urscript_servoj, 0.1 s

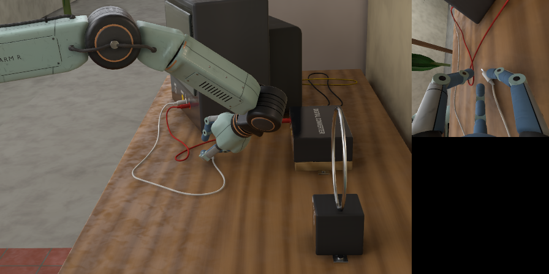R joints -16 70 49 -133 -85 -133, 477 350 34, -54 63 -56, 36 -43 -83, 28, tips 0 -22 146, 19 11 146, -19 11 146. Torso joints 252. Base. Camera 589 -998 569, -8 93 -35, 100 7 -6
servoj([-0.2833, 1.2141, 0.8626, -2.3197, -1.4801, -2.3132])
rq_move(205)
set_thumb([0.000, -0.022, 0.146])
set_index([0.019, 0.011, 0.146])
set_middle([-0.019, 0.011, 0.146])
set_torso([0.252])
set_base([0.000, 0.000, 0.0000])

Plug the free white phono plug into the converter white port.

servoj([-0.2896, 1.2471, 0.8294, -2.3234, -1.4826, -2.3146])
rq_move(206)
set_base([0.000, 0.000, -0.0001])
